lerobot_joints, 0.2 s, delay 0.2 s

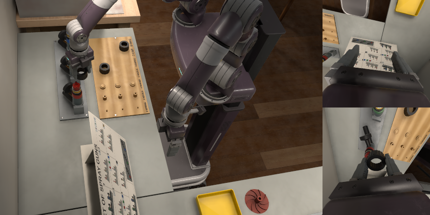R joints -17 58 -9 89 0 42 -96, 523 -45 231, 0 0 -100, -91 -40 1, 49. L joints 38 1 16 124 0 39 -38, 283 365 358, 0 1 -100, 0 100 1, 94. Torso joints 875. Base. Camera 563 840 1315, -25 -51 -82, -96 22 15
{"right_j1.pos": -17.3, "right_j2.pos": 58.1, "right_j3.pos": -9.3, "right_j4.pos": 89.3, "right_j5.pos": -0.2, "right_j6.pos": 42.3, "right_j7.pos": -96.4, "right_grip.pos": 53, "left_j1.pos": 38.2, "left_j2.pos": 1.2, "left_j3.pos": 16.1, "left_j4.pos": 123.6, "left_j5.pos": -0.4, "left_j6.pos": 38.8, "left_j7.pos": -37.9, "left_grip.pos": 100, "t1.pos": 874.9, "forward.pos": 0.0, "left.pos": 0.0, "turn_left.pos": 0.0}

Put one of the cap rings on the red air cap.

{"right_j1.pos": -18.7, "right_j2.pos": 65.7, "right_j3.pos": -9.8, "right_j4.pos": 79.4, "right_j5.pos": 0.6, "right_j6.pos": 44.3, "right_j7.pos": -113.0, "right_grip.pos": 47, "left_j1.pos": 38.3, "left_j2.pos": 1.1, "left_j3.pos": 16.1, "left_j4.pos": 123.7, "left_j5.pos": -0.3, "left_j6.pos": 38.8, "left_j7.pos": -38.0, "left_grip.pos": 100, "t1.pos": 875.0, "forward.pos": -0.2, "left.pos": -0.2, "turn_left.pos": 0.0}
